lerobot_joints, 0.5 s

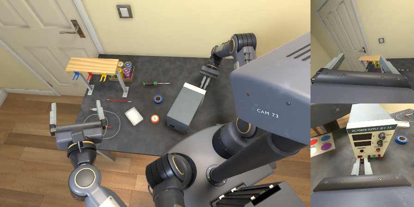R joints 17 65 -19 69 26 90 20, 430 -255 87, -47 69 -55, 83 56 1, 11. L joints -1 -49 -19 124 33 29 90, 317 352 585, 99 -13 -7, -15 -90 -41, 110. Torso joints 582. Base. Camera -20 217 1036, 45 -15 -88, -44 -89 -8
{"right_j1.pos": 17.0, "right_j2.pos": 65.5, "right_j3.pos": -19.0, "right_j4.pos": 68.7, "right_j5.pos": 25.6, "right_j6.pos": 90.4, "right_j7.pos": 19.6, "right_grip.pos": 10, "left_j1.pos": -0.9, "left_j2.pos": -49.4, "left_j3.pos": -18.9, "left_j4.pos": 123.5, "left_j5.pos": 32.5, "left_j6.pos": 29.1, "left_j7.pos": 89.7, "left_grip.pos": 100, "t1.pos": 582.0, "forward.pos": 0.0, "left.pos": 0.0, "turn_left.pos": 0.0}

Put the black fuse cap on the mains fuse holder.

{"right_j1.pos": 15.8, "right_j2.pos": 65.2, "right_j3.pos": -18.4, "right_j4.pos": 74.4, "right_j5.pos": 26.3, "right_j6.pos": 85.0, "right_j7.pos": 18.9, "right_grip.pos": 6, "left_j1.pos": -0.9, "left_j2.pos": -49.4, "left_j3.pos": -18.9, "left_j4.pos": 123.5, "left_j5.pos": 32.5, "left_j6.pos": 29.1, "left_j7.pos": 89.7, "left_grip.pos": 100, "t1.pos": 582.0, "forward.pos": 0.3, "left.pos": 0.0, "turn_left.pos": 0.0}
